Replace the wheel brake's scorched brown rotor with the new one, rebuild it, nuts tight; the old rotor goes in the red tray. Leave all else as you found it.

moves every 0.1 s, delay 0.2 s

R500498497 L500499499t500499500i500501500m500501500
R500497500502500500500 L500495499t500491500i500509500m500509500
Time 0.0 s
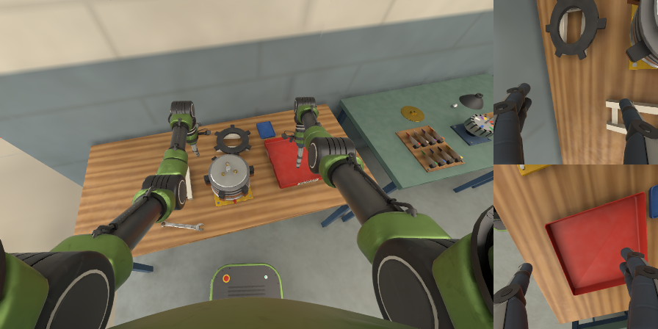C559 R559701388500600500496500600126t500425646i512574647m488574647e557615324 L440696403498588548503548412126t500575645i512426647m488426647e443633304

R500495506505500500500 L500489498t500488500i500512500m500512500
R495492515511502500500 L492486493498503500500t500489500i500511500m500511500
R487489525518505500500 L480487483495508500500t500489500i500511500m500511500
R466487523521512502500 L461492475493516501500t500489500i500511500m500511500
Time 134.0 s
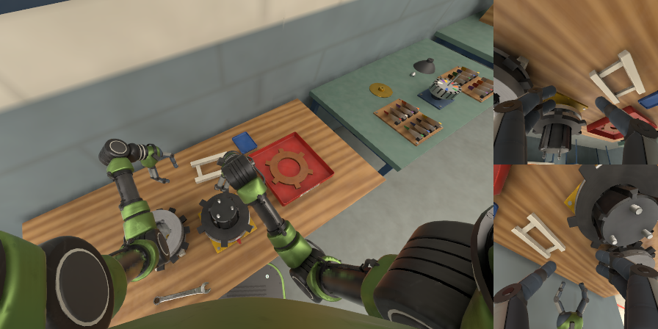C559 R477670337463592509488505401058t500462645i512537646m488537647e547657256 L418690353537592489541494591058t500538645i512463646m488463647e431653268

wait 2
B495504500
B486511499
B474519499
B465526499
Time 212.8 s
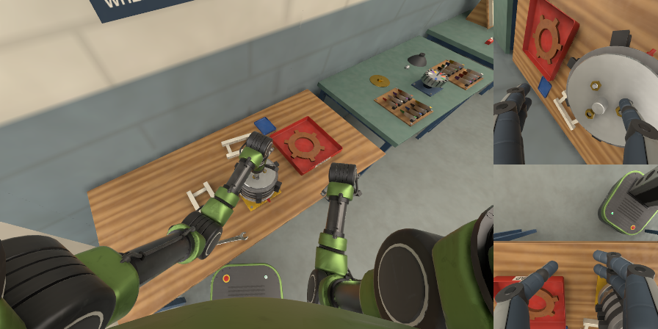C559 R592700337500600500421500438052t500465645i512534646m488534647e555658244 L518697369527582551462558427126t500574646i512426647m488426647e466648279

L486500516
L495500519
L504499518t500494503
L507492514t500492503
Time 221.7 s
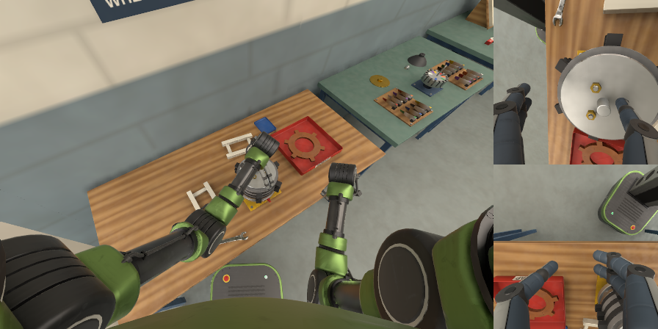C559 R592700337500600500421500438052t500465645i512534646m488534647e555658244 L515701356514596478448526582126t500572647i512426647m488426647e470646281

L512499513t500502499
L517498508
L520498502
L518499493t500495502
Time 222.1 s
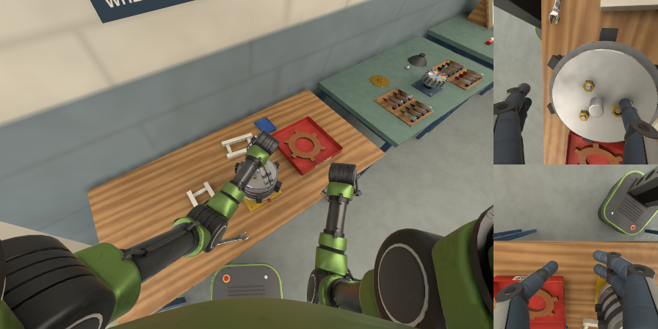C559 R592700337500600500421500438052t500465645i512534646m488534647e556658244 L517702360514597478447526581126t500580643i512426647m488426647e473643285

L514497486t500492504
L510490484t500490505
L503483485t500488506
L486485486t500487505
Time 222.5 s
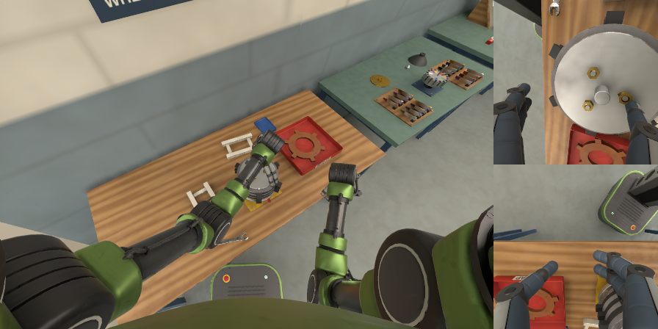C559 R592700337500600500421500438052t500465645i512534646m488534647e554658243 L521702358514597478449526582126t500582642i512426647m488426647e474642283

L470494488t500492503
L471506493t500500499
L482515499t500502499
L495514508t500505498
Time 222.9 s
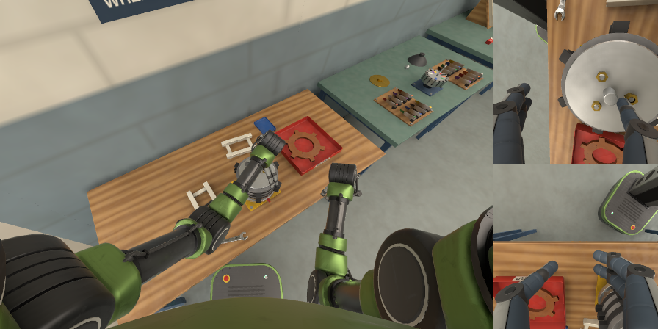C559 R591700337500600500421500438052t500465645i512534646m488534647e555658244 L517698356514597478449526582126t500570647i512426647m488426647e470646281

L503508514
L508502515
L512499513
L517499508t500502500
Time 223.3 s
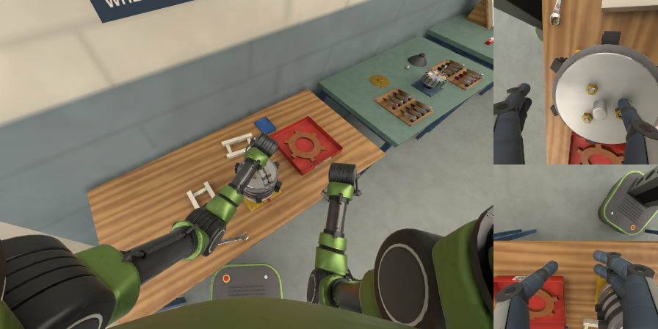C559 R592700337500600500421500438052t500465645i512534646m488534647e555658244 L515703358513596477448526581126t500574646i512426647m488426647e471644283

L520499501
L518499492t500495502
L514497486t500492503
L509490485t500490505
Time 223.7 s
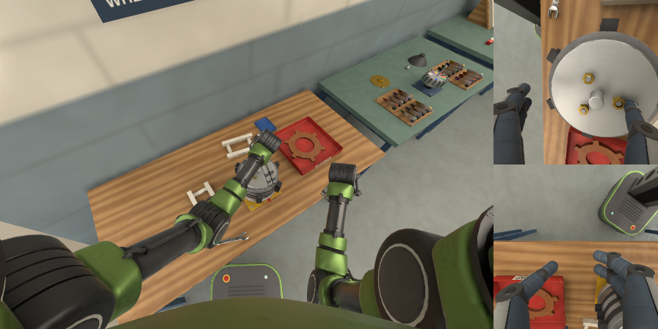C559 R592700337500600500421500438052t500465645i512534646m488534647e555658243 L520703360513597478448526581126t500583642i512426647m488426647e474642285

L505483486t500487506
L501483490t500487505
hold
Lt500500499
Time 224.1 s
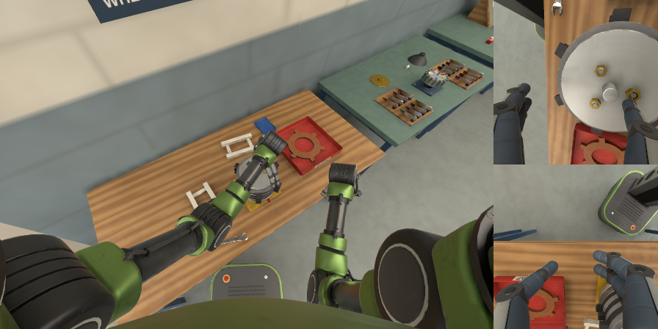C559 R591700337500600500421500438052t500465645i512534646m488534647e554658244 L522699357514597478449526582126t500572647i512426647m488426647e474643283

Lt500502500
Lt500503499
Lt500503499
Lt500502499
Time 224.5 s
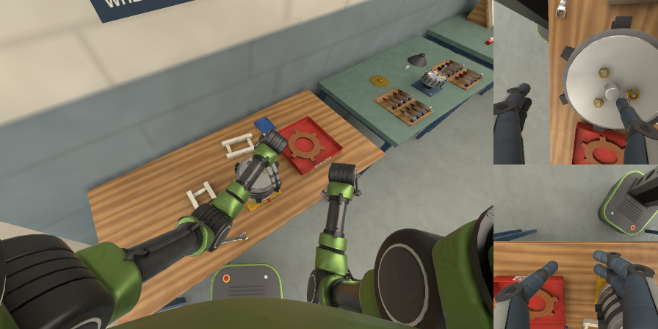C559 R592700337500600500421500438052t500465645i512534646m488534647e555658244 L522698357514597478448526582126t500572647i512426647m488426647e475643284

hold
L499499498
L499499498t500501500
hold
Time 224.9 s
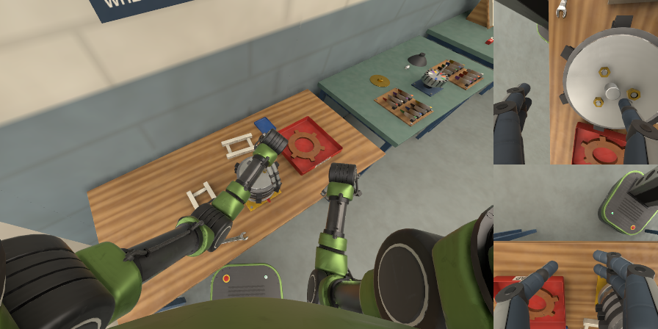C559 R592700337500600500421500438052t500465645i512534646m488534647e555658244 L522698357514597478448526582126t500574646i512426647m488426647e474643284

hold
hold
L483501495
L470503491
L469510493
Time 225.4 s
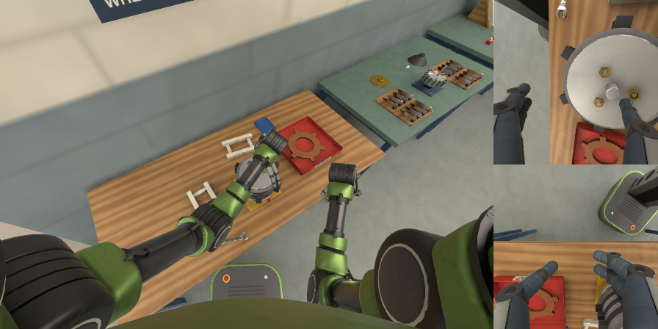C559 R592700337500600500421500438052t500465645i512534646m488534647e555658244 L520698356514597478448526582126t500575646i512426647m488426647e474643283

L481515498
L494514507
L502509513
L508503516
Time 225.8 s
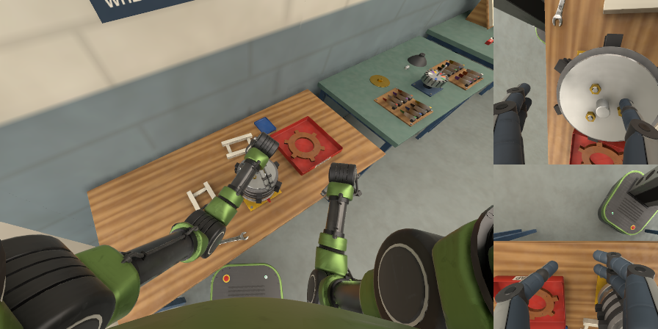C559 R592700337500600500421500438052t500465645i512534646m488534647e555658244 L515702356514596478448526582126t500575646i512426647m488426647e470646281

L512500513
L517499508
L520498501
L518499492t500494502
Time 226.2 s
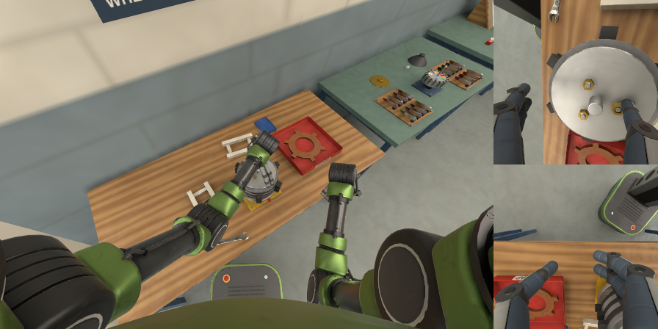C559 R592700337500600500421500438052t500465645i512534646m488534647e556658244 L517703360513597478447526581126t500580643i512426647m488426647e473643285

L514497486t500491504
L510490484t500489505
L503483485t500486506
L486486486t500486506
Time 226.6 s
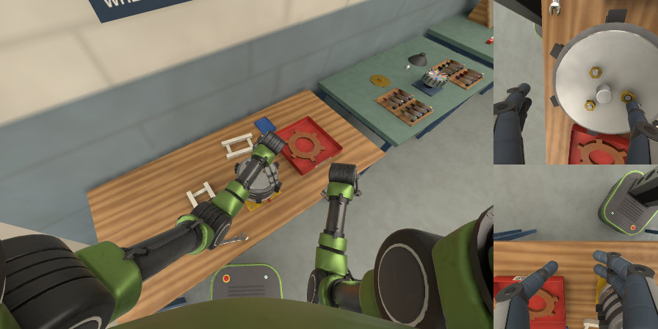C559 R591700337500600500421500438052t500465645i512534646m488534647e554658243 L522701357513597478449525582126t500579644i512426647m488426647e474642283

L470494488t500492503
L471506493t500501500
L481514499t500503499
L495512508t500505498
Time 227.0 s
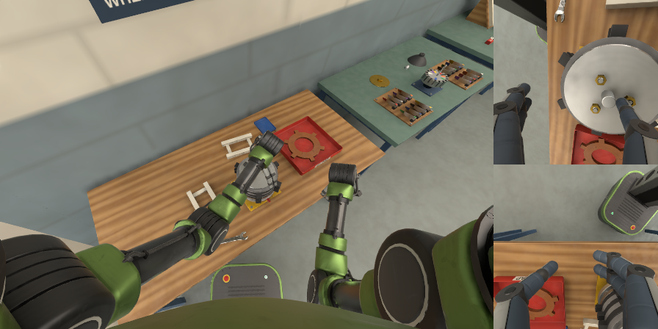C559 R591700337500600500421500438052t500465645i512534646m488534647e555658244 L516699355514597478448526582126t500570648i512426647m488426647e470646281

L503508514
L509502515t500502499
L512500512
L517499508t500502499
